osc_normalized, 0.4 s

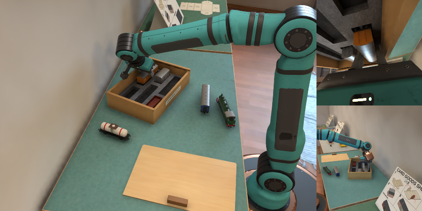R 648 -217 50, -18 -56 -81, 95 -31 0, 33. Camera 409 764 684, 15 -76 -63, -98 -20 1

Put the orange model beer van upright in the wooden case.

[0.000, -0.005, -0.009, 0.000, 0.000, 0.000, 1.00]
